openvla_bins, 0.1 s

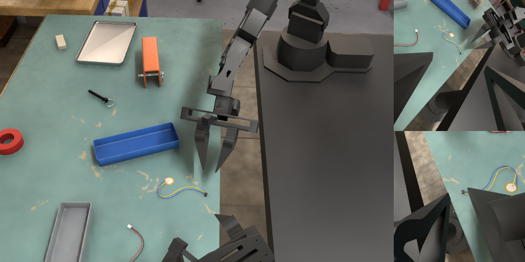R 28 66 777, -19 98 3, -96 -19 20, 24. L 4 148 566, -15 -25 96, 84 -55 -1, 66. Camera 678, 0 -67 -74

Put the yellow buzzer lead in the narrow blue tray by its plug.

127 137 131 130 126 128 91 128 128 128 128 128 128 255
